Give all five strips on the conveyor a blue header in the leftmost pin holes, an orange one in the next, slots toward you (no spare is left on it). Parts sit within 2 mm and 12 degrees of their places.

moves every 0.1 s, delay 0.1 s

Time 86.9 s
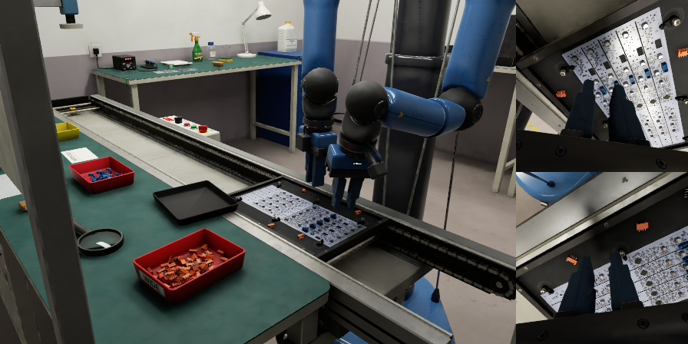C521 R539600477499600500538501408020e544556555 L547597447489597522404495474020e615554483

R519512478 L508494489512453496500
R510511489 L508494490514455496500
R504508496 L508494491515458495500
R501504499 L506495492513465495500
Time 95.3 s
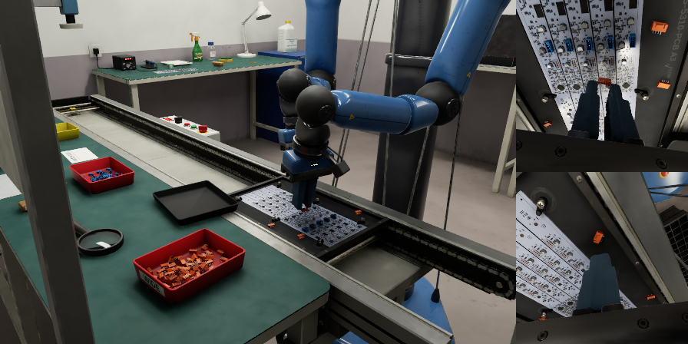C521 R531600487512598486589496545000e547555570 L525601454496598519403501476013e598549479

R504501504504459510500 L498500490495551502500
R504503503505462508500 L498501491496551501500
R503505503505467507500 L498502492497547501500
R502507502504477504500 L499505493499537500500
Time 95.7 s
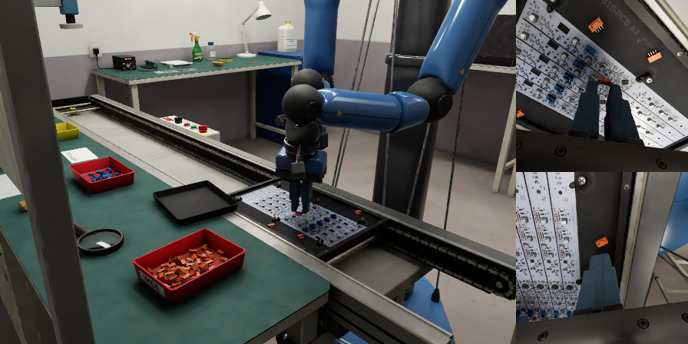C521 R533601488504600496554501584000e546556568 L524601451505599512409499542013e594548477

R502509501502487502500 L499507495500526499500
R501508501 L500508498500514500500
R500505501500499500500 L500507500
R500502500
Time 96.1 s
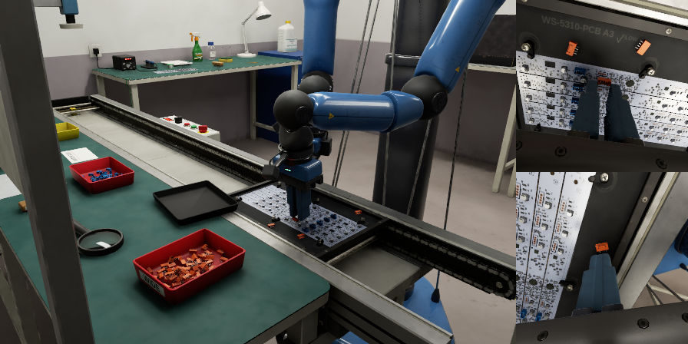C521 R533605489500600500532500595000e545556567 L524604448509599508434500575013e591546477

R500501500500500500500
hold
L500500500
hold
R499500501 L501501499
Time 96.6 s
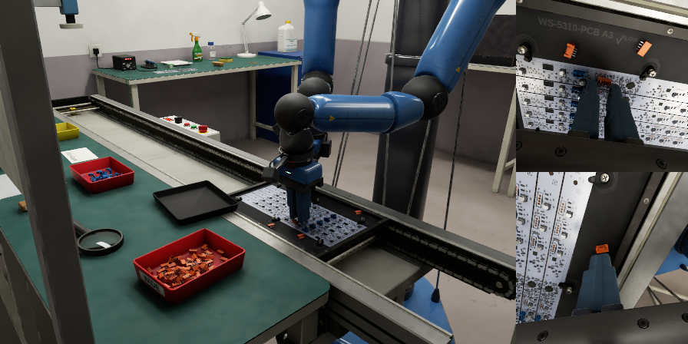C521 R533605489500600500532500595000e545556567 L524605448509599508434500575013e591546477

R497501501 L501502497
R494502502 L501502498
R492502502 L500502499
R493502502 L501502500
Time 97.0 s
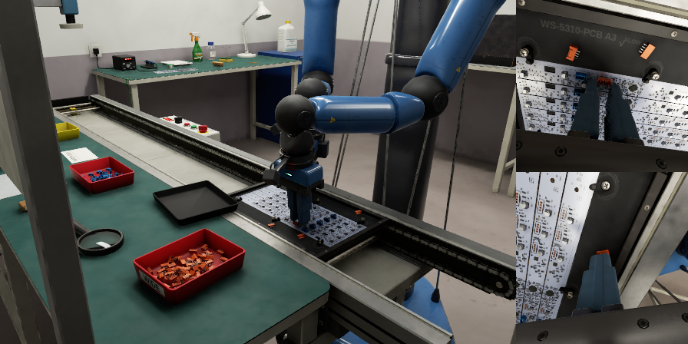C521 R531606490500600500532500595000e546556568 L524606448509599508434500575013e591546476

R496502502
R498503501 L501501500
R499504500 L500501500
R499502499 L500502500
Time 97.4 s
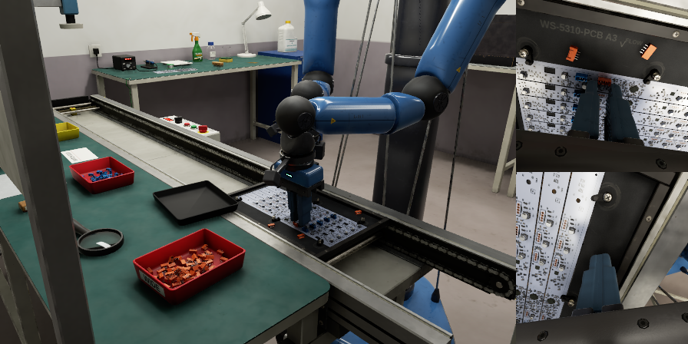C521 R530607490500600500532500595000e546556568 L524606448509599508434500575013e592546476

R497502498
R495502496
R494502495
R495502496
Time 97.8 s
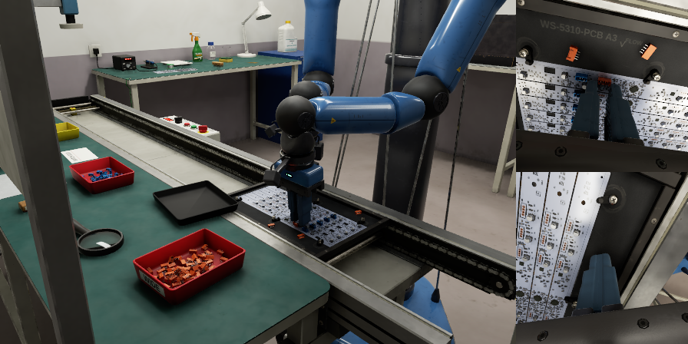C521 R528607489500600500532500595000e546556566 L524606448509599508434500575013e592546476

R497501497
R498499498
R499497499500499500520
R500496500
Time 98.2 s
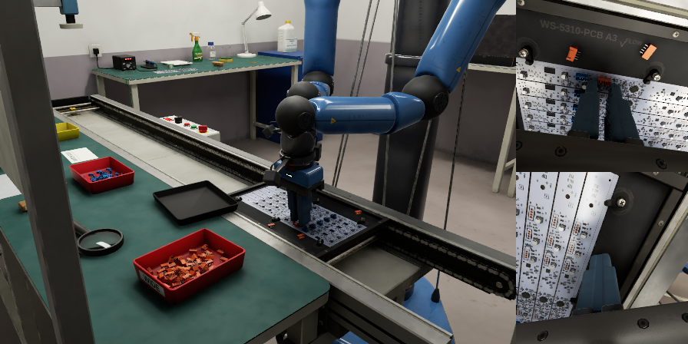C521 R527607488500600500532500595000e545556565 L524606448509599508434500575013e592546476

R500496501
R500497502
R500498502
hold
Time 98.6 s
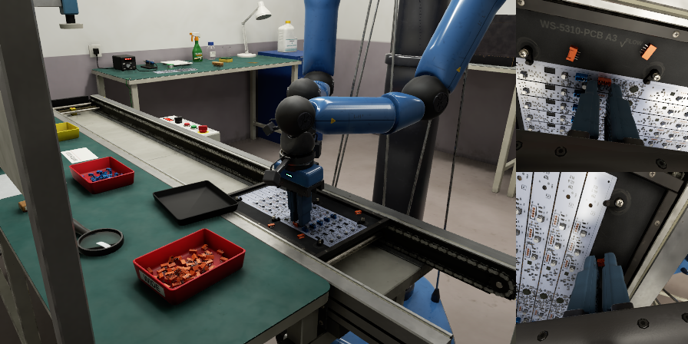C521 R527606489500600500532500595016e546556566 L524606448509599508434500575013e591546476

hold
R500500500
hold
hold
L500500500
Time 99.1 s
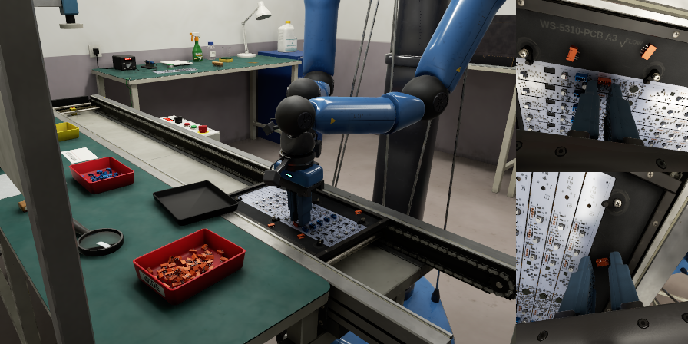C521 R527605489500600500532500595020e546556566 L524606448509599508434500575013e591546476

L500498500
L500498501
L499498502
L500499501
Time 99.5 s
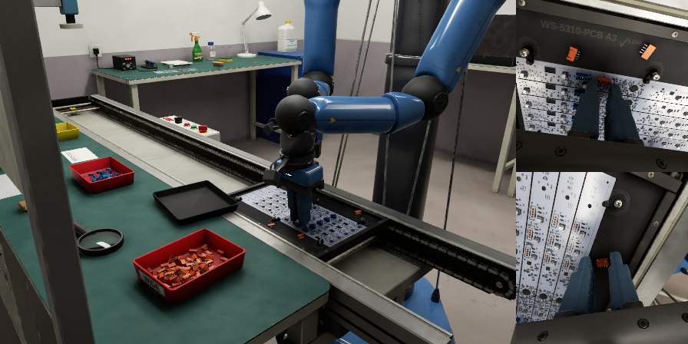C521 R527606489500600500532500595020e546556566 L524606448509599508434500575013e592547477

L500500500
L501501499
L501501499
L501502500
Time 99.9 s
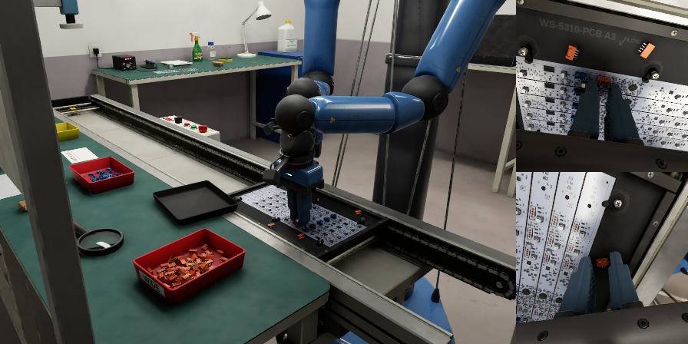C521 R527605489500600500532500595020e546556566 L524606448509599508434500575013e592546477

hold
L500501501
L500501500
hold
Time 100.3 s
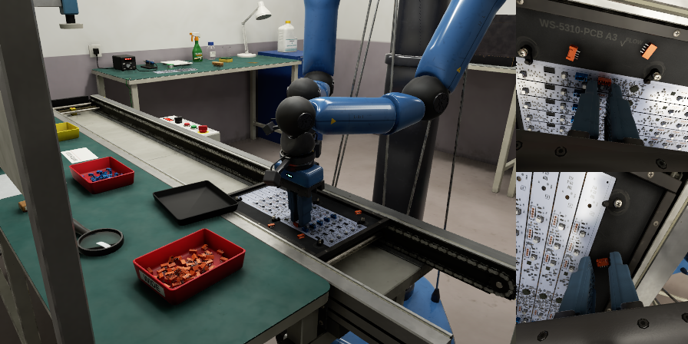C521 R527606489500600500532500595020e546556566 L524607448509599508434500575013e592547477

hold
hold
R500501500
R500502500
R500503501
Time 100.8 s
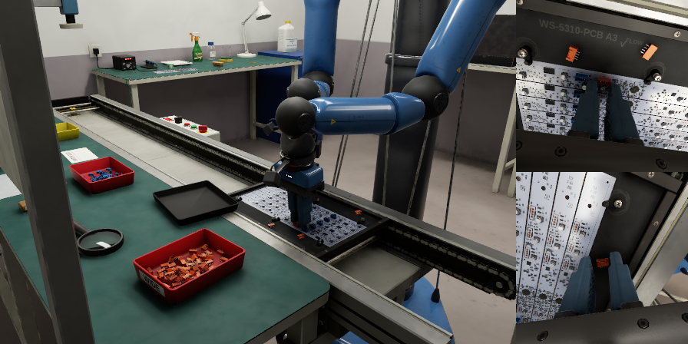C521 R527606489500600500532500595020e546556566 L524607448509599508434500575013e592547477

R500505501
R500504500
R500503500500501500480 L500500500500500500510
L500500500500500500503
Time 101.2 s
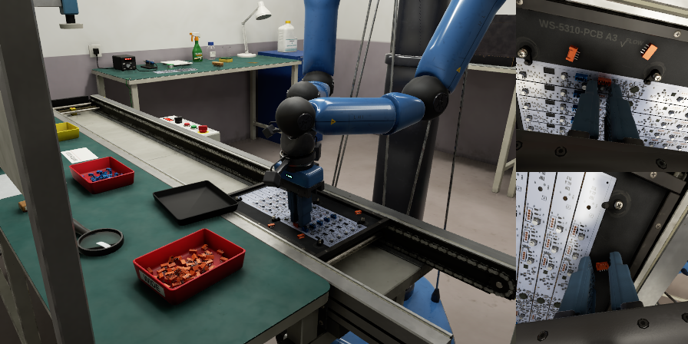C521 R527608489500600500532500595020e546556566 L524607448509599508434500575013e592547477

hold
hold
hold
hold
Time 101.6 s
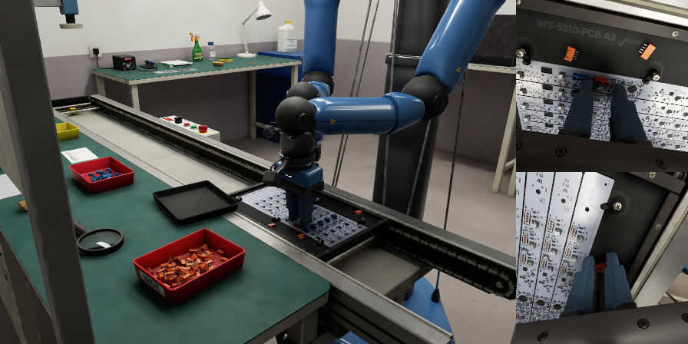C521 R527608489500600500532500595013e546556566 L524607448509599508434500575019e592547477

hold
R501499500 L500498501
R500498500 L500496501
R500495501 L500492501500499500500
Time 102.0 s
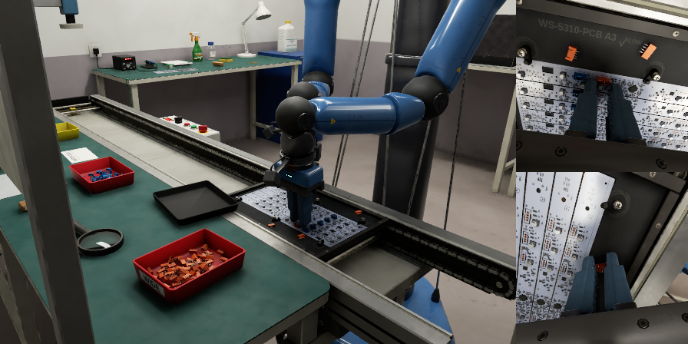C521 R527608489500600500532500595013e546556566 L524606448509599508434500575016e592547477

R500492500 L501489501500496500505
R500490500499503500500 L501488502500487500500
R500488499498508499500 L501489504500476500500
R500489498498516497500 L502493506501463500500
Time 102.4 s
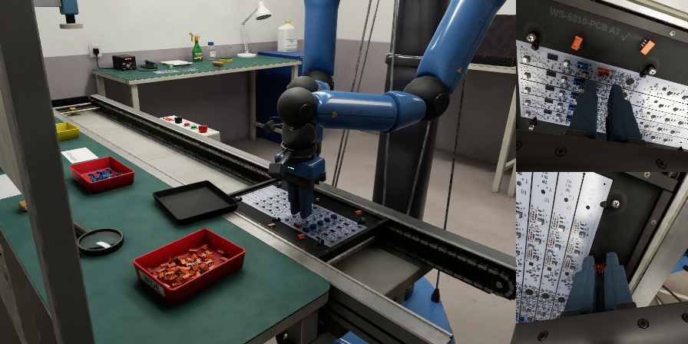C521 R527604489500600499536501593013e546556567 L524602449507599509424499565016e592547477

R500491497497524495500 L503497507503454500500
R500494496496532493500 L503498508504450499500
R499496496496537492500 L502499509505449498500
R499497496496539490500 L502499509506449497500
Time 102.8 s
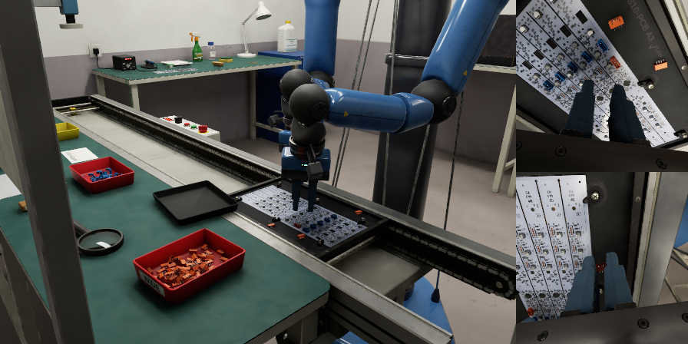C521 R527601487507599492570501572013e546556567 L526600452499599516400499502021e597549478

R500498496497540489500 L503499508507449496500
R500499496498540488500 L502499508508450495500
R499498495499539487500 L503499509509450494500
R499498495500538486500 L503499508511451493500
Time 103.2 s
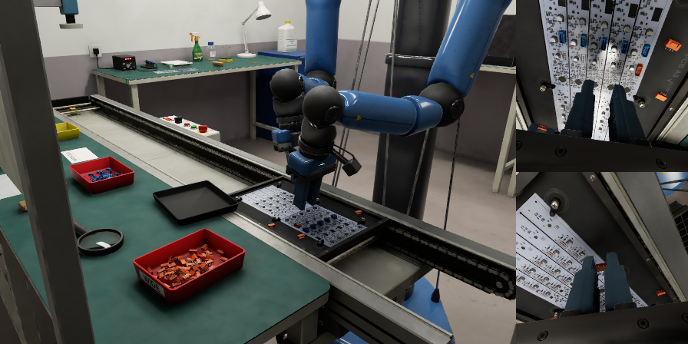C521 R527600486516597481597487519013e548555569 L526600456490597523427509432021e602551479

R499498495501538485500 L503499508512451492500
R499498496502538483500 L502498508513451491500
R499498496502537482500 L502499509514452491500
R500498495503537482500 L502499509515452490500
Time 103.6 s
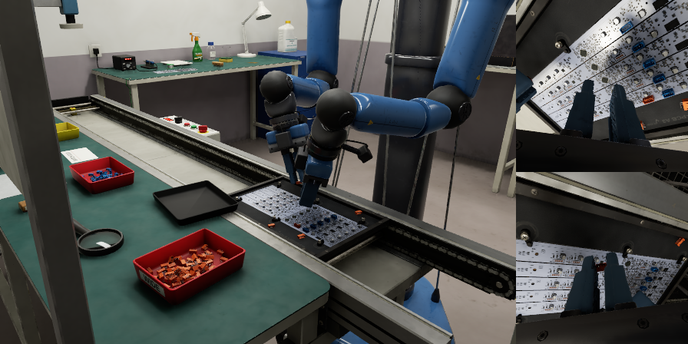C521 R526599484526592471586465464013e549555570 L528599459482593530494530405021e607552481

R500498495504536481500 L503499509516453488500
R500498496506536479500 L503499508517453487500
R499498496506535478500 L503499508518454487500
R499498495507534478500 L502499508519454487500
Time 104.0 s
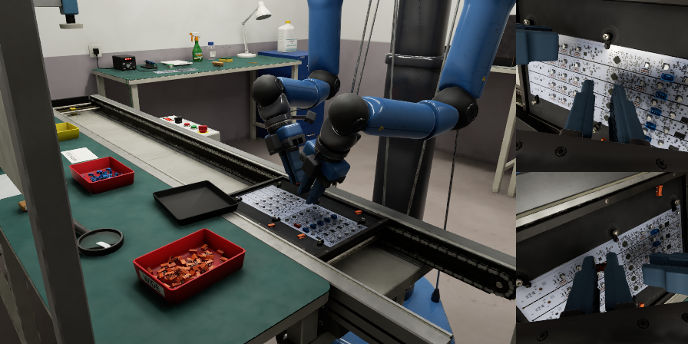C521 R526598481534586461541449424013e550555571 L529599463474589537561545435021e611554483

R499499496508533477500 L502499508520455486500
R499498496508532476500 L503499509521456485500
R500498496509531475500 L503499509522457484500
R500498495510530474500 L503499509523458483500
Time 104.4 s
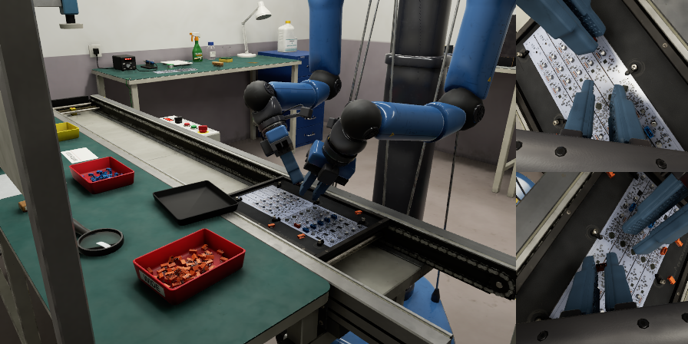C521 R526597480542577452481456413013e551555570 L530599467465583543593537503021e616555486

R499498495511529473500 L501498508523460483500
R499498496510526475500 L499499510520468486500
R499498496509522478500 L496500511515477490500
R500499498507516483500 L495500510508487494500
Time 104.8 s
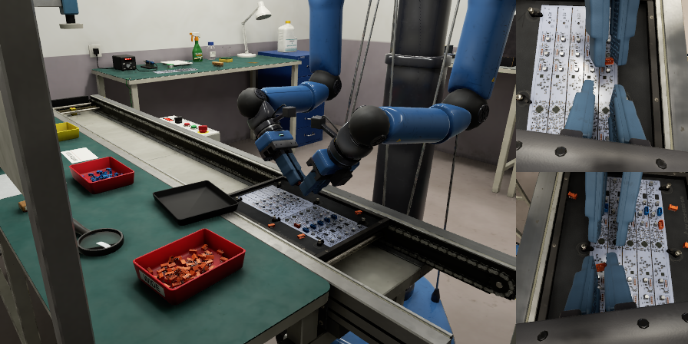C521 R525597478548568444434486426013e551555569 L530598471459577548581506559021e620555488

R500499499505510489500 L496499507503495497500
R500499499 L497499503
R500500499501501499500 L499500501
R500500500
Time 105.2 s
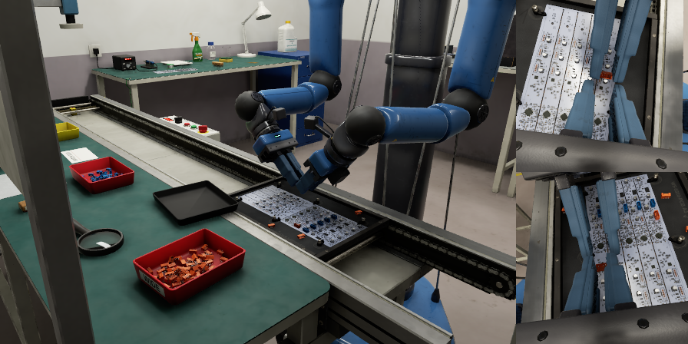C521 R525596477550564442424500435013e551555569 L528598473458577549576500565021e620555488

hold
hold
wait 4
L499500501
hold
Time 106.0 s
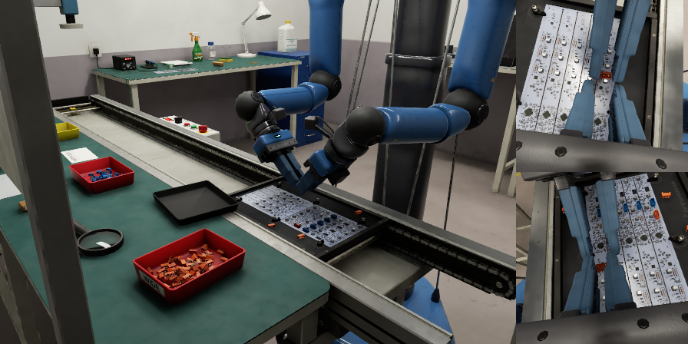C521 R525596477550564442424500435013e551555569 L528598473458577549576500565021e620555488

L498501503
L498502504
L498501503501499500500
L498501502501499500479
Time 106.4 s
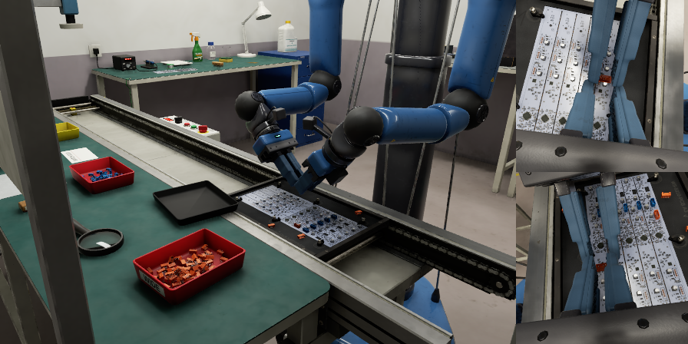C521 R525596477550564442424500435013e551555569 L527599474458577549576500565021e620555488

L499500501
hold
hold
hold
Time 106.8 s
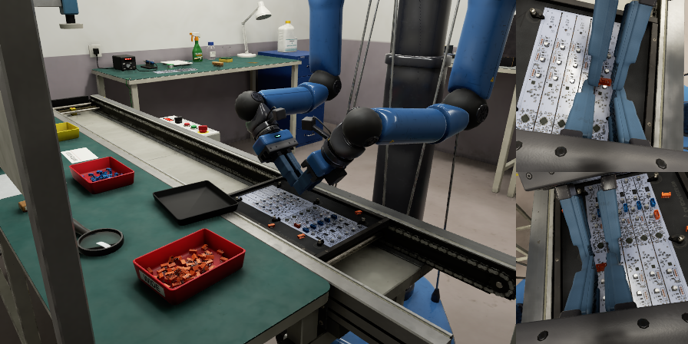C521 R525596477550564442424500435013e551555569 L527599475458576549575500566021e620555488

hold
R500500501500500500510
R500500501500500500507
hold
hold
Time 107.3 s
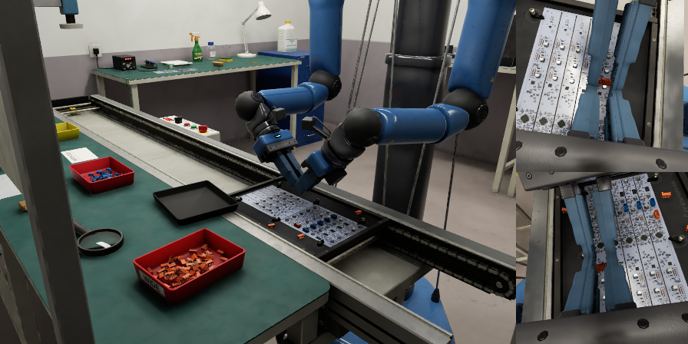C521 R525596477550564442424500435013e551555569 L527599475458576549575499566013e620555488

R500499500
hold
hold
L501500498499501501500
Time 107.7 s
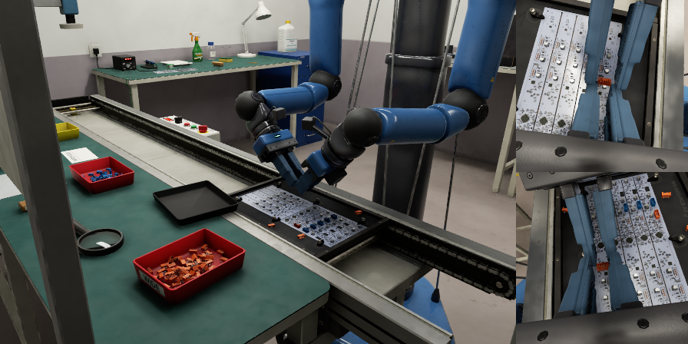C521 R525596477550564442424500435020e551555569 L527599475458576549575499566013e620555488

R499498501 L503500496497503501500
R496497501502501501500 L505500493491509502500
R492497500505501503500 L507501490484516504500
R488498497509501505500 L507502488477524506500
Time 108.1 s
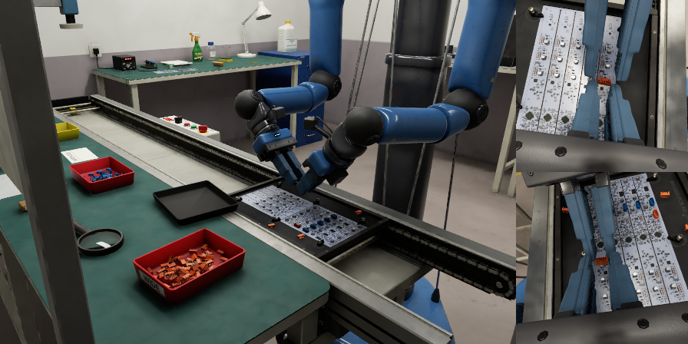C521 R525596477549565443424500435020e551555568 L528599473459579547579505560013e620555488

R484499495513503507500 L507502487472531506500
R481500492516504510500 L507502487470536504500
R478501490519505512500 L507502486471538501500
R477501489520505513500 L508502486472539499500
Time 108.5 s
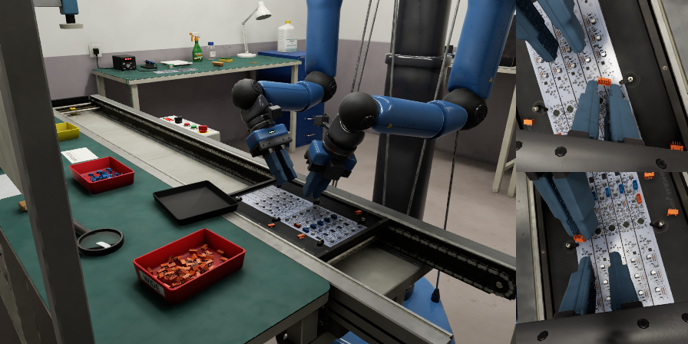C521 R517595475537582457421504439020e544556560 L532600467471592525596528505013e619555489

R477501489519506513500 L507502486474540497500
R477500489519506514500 L507502486477539494500
R478500489518506514500 L506503488480536493500
R480501490516506512500 L505506491485527494500
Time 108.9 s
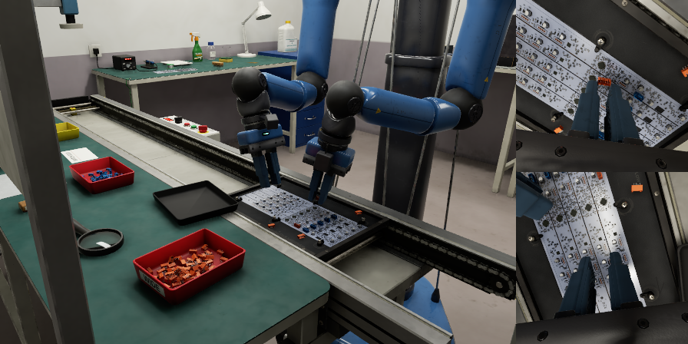C521 R508596470519596478415504447020e538555550 L535601461484599504584516448013e617555489

R483501492514505511500 L504509494490518495500
R488499494509503508500 L502508498495509497500
R493499497505501505500 L500506500
R497499499503501503500
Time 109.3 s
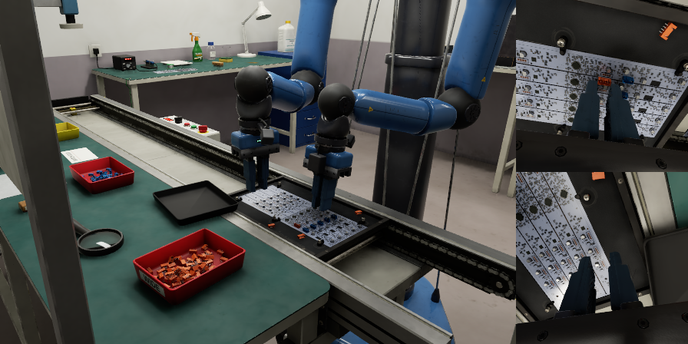C521 R500596466501600498411500454020e533552538 L536605459491599492565499424013e617555489

hold
hold
R500500500
L501500500
L501501499
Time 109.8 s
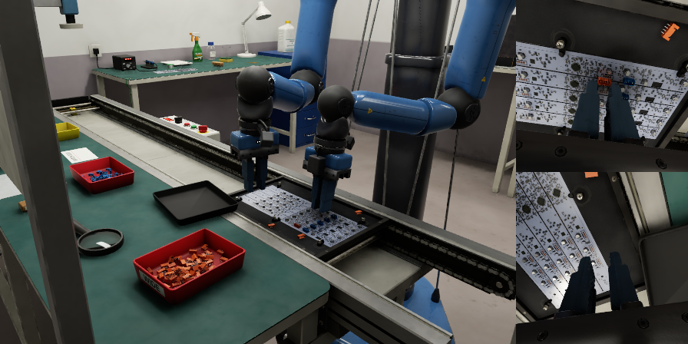C521 R499596466499600500411500455020e533552537 L536605459491599492565500424013e617555489

L502503499
L502503499
L501502499
L500501499
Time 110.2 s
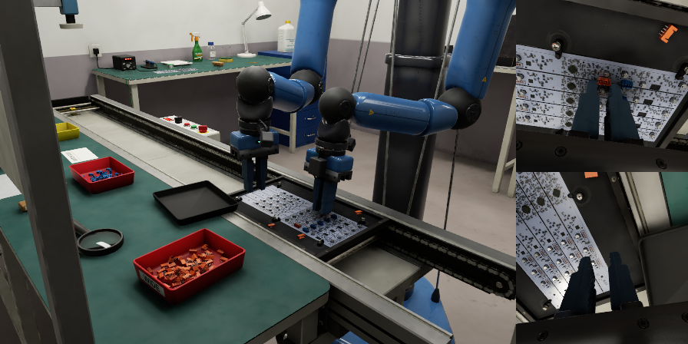C521 R499596466500600500411500455020e533552537 L537606458491599492565500424013e617555490

hold
L499501500
L500502500
hold
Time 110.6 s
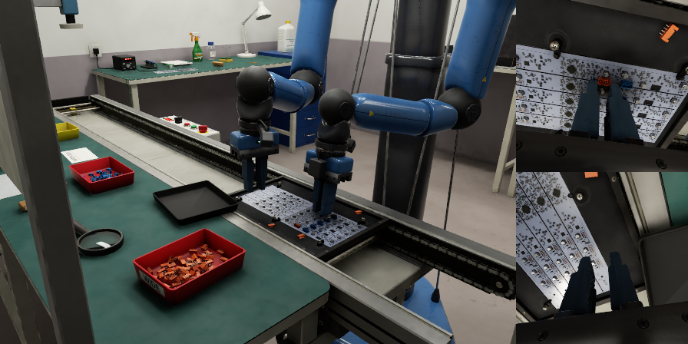C521 R499596466500600500411500455020e533552537 L537607458491599492565500424013e617555489

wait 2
L500499500500500500510
L500500500500500500503
L500499500
L500498500
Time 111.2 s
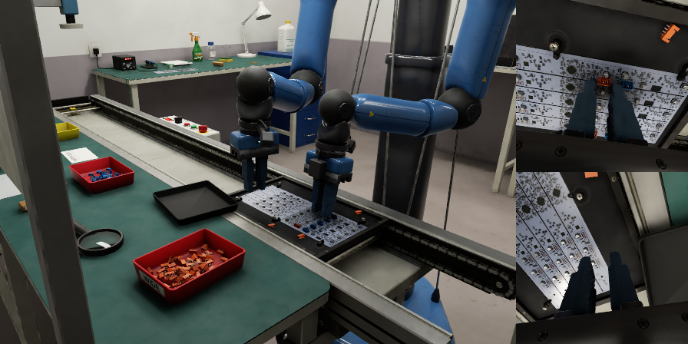C521 R499596466500600500411500455020e533552537 L536607458491599492565500424022e617555490

R503501496 L501495500
R508502490 L502491500
R515502481 L508486502500500500505
R522504470 L518481505
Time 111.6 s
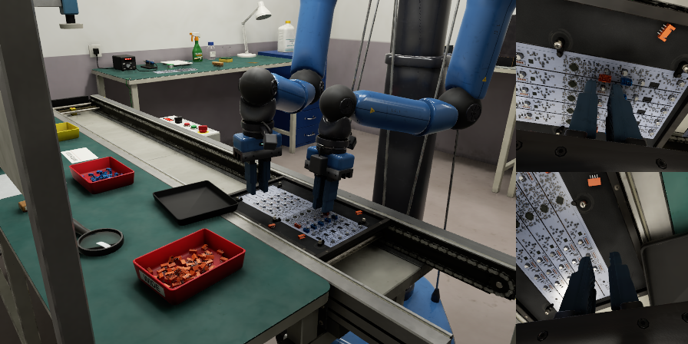C521 R502597463500600500411500455020e533551536 L537604458491599492565500424016e617555490

R529506461 L530480509
R533506456 L540481512501500499500
R533506456 L539485511
R531507459 L529490508501500499500
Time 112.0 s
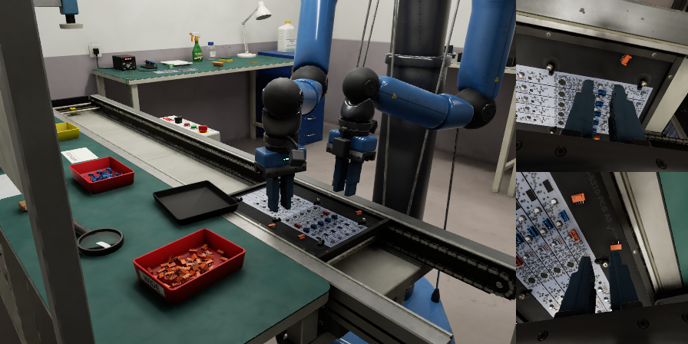C521 R516600444499600501411500455020e535546521 L553595463491599492565500424021e631556494

R524509467 L516494505
R515511478 L506498503
R508510489
R503508496
